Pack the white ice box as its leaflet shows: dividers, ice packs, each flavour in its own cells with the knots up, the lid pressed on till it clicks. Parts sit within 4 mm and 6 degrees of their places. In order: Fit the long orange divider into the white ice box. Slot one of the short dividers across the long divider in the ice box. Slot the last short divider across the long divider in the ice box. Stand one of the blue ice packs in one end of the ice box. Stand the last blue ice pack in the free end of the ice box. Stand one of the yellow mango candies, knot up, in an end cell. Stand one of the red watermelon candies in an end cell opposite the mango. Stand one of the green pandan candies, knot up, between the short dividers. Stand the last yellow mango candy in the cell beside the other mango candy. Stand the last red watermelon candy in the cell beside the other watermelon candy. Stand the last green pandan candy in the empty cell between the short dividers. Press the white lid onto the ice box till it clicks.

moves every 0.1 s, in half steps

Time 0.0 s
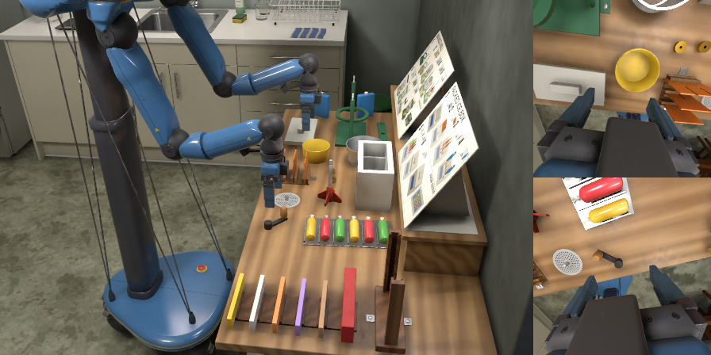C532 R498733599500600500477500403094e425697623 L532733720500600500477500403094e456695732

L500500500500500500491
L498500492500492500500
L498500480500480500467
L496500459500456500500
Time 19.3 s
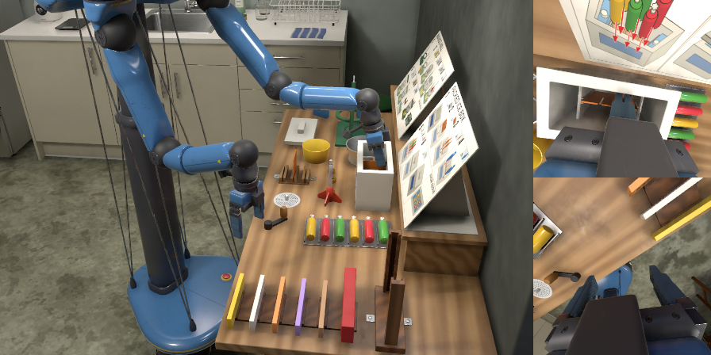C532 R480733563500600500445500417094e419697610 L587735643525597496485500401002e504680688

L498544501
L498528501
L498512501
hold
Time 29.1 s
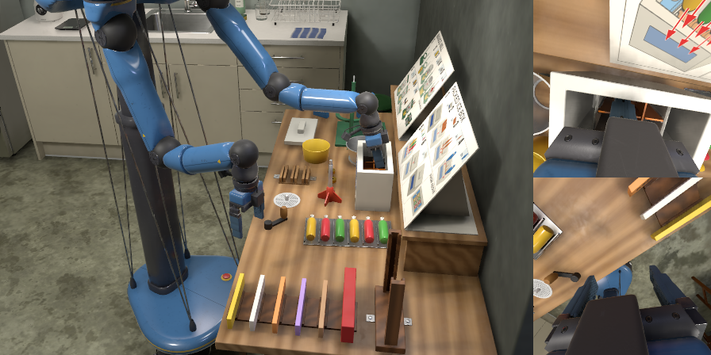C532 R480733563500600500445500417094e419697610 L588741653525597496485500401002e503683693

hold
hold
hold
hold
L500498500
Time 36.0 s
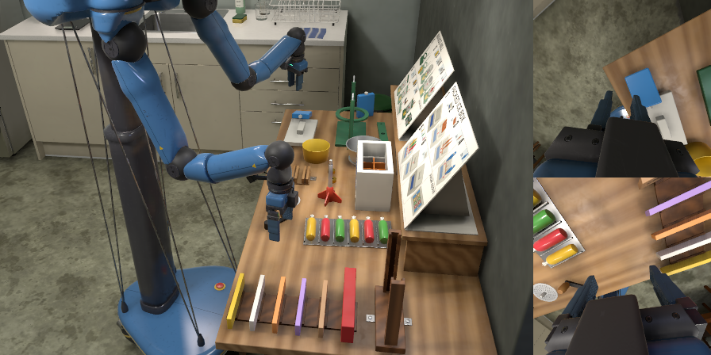C532 R503733560500600500463500407094e434697593 L524732805497598518562516423035e472693740

L499518464534582520500
L499514462532582526500
L499514462533582530500
L499514464531580535500
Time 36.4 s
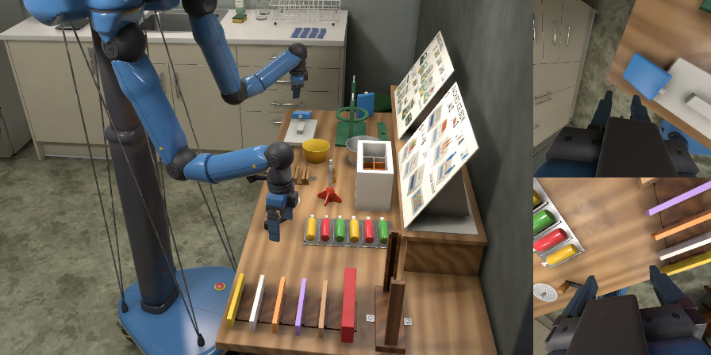C532 R503733559500600500463500407094e434697593 L523736796497590544500544410035e464700725

L499512464530578538500
L500512463529576541500
L502512462530574545500
L504512461529572548500
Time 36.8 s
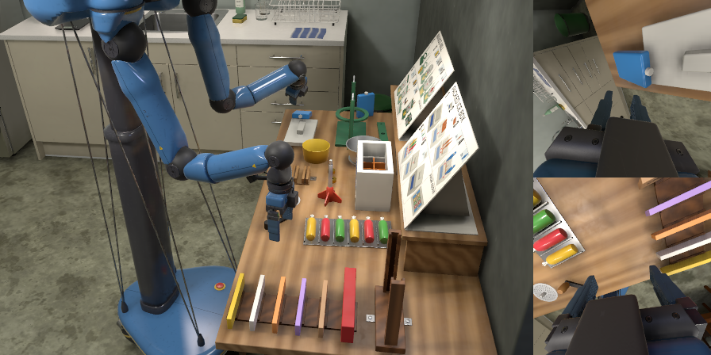C532 R503733560500600500463500407094e434697593 L524738788501577564438551440035e454703714

L504514461530572550500
L504516461531570552500
L506518460530568554500
L507520462529564553500
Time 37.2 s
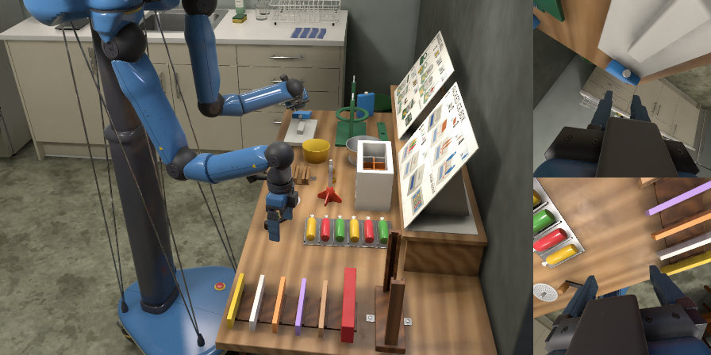C532 R503733560500600500463500407094e434697593 L525742779511563577403524493035e444704708

L507520467526556547500
L506516474519540535500
L504510482512524521500
L501504493506512511500
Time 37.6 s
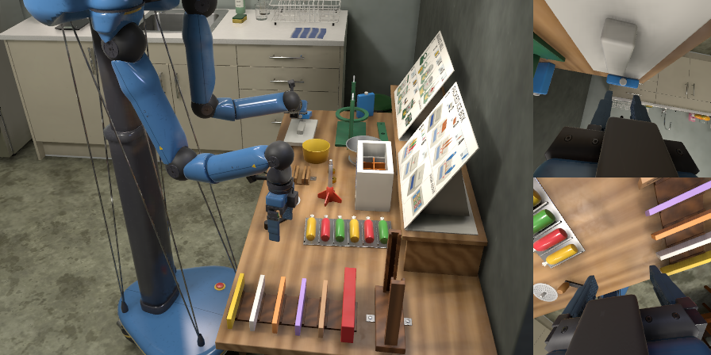C532 R503733560500600500463500407094e434697593 L526745774518556581402500522035e439704707

hold
hold
L500500500
L501500502
L503508510
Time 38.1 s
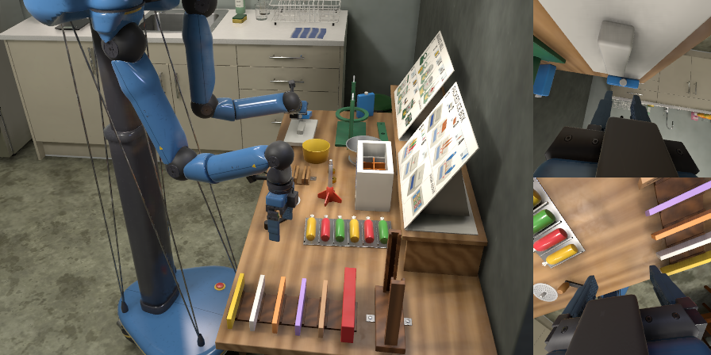C532 R503733560500600500463500407094e434697593 L526745774518556581403500522035e439704707

L504518520501496497500
L507528530
L510534535502496499500
L509532529
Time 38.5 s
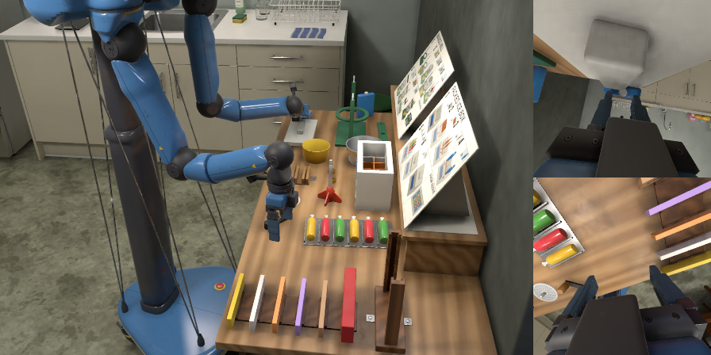C532 R503733560500600500463500407094e434697593 L528752781516555582402500519035e443704708

L504522520
L501512511
hold
hold
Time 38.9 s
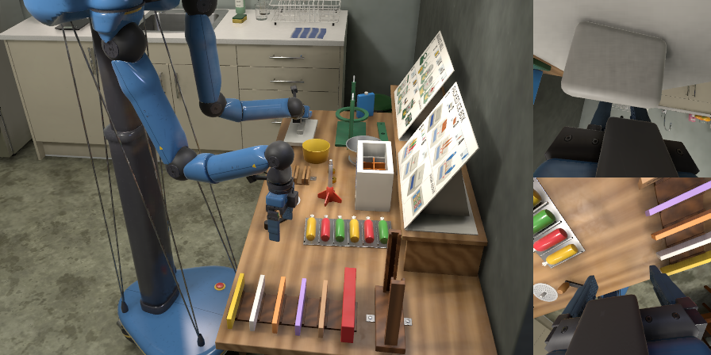C532 R503733560500600500463500407094e434697593 L529754783517555582402500519035e446704709

L499500498500500500465
hold
hold
hold
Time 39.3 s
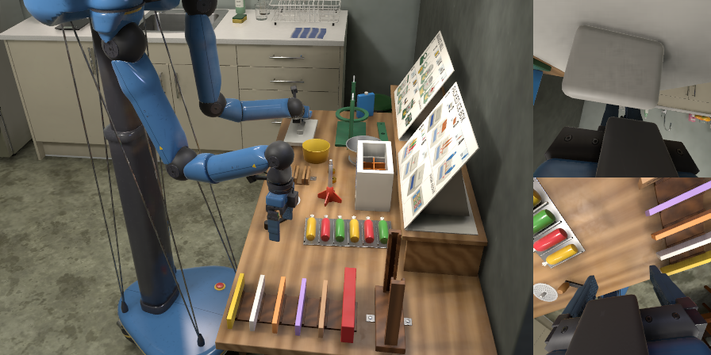C532 R503733560500600500463500407094e434697593 L529754783517555582402500519015e446704709

L498498501
hold
hold
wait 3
L502498499
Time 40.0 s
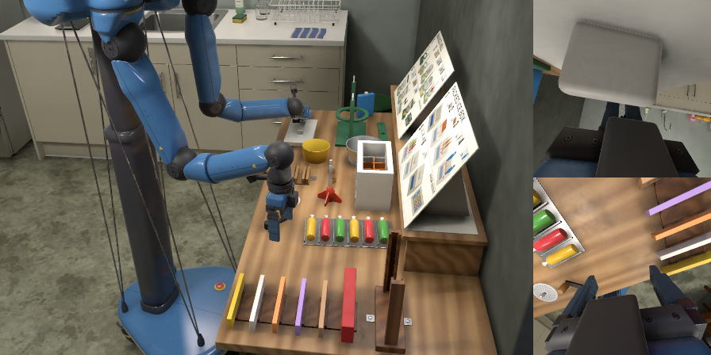C532 R503733560500600500463500407094e434697593 L528754783517555582402501519015e445704709

hold
hold
hold
L498488505488500502500
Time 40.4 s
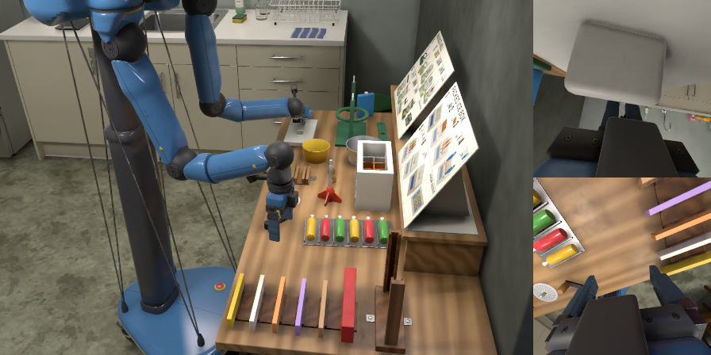C532 R503733560500600500463500407094e434697593 L529754783516556581402500519015e446704709

L500478512473500506500
L503468519461500508500
L506462527451500511500
L508460532447500511500
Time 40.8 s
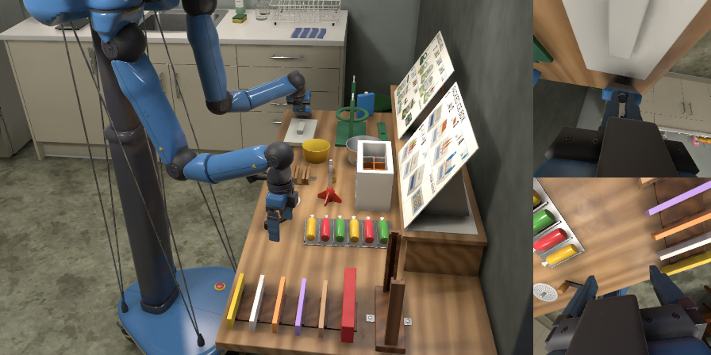C532 R502733560500600500463500407094e434697593 L529747788512580559402500519015e451703712

L509464536447500511500
L508470539445500512500
L509474541444500510500
L511476544446500509500
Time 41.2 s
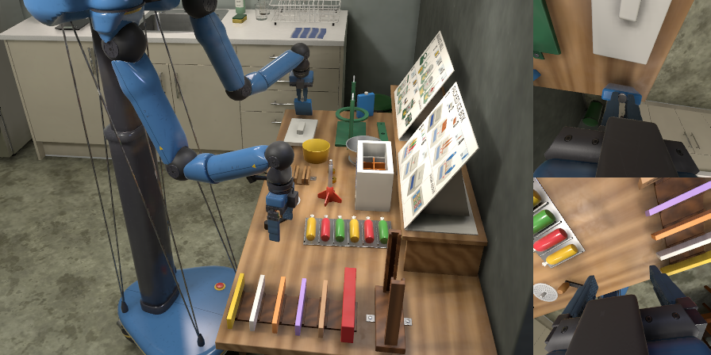C532 R503733560500600500463500407094e434697593 L531741797505598520402501519015e468698729

L509474545448500510500
L507462537459500509500
L503448526472500506500
L501450513486500503500
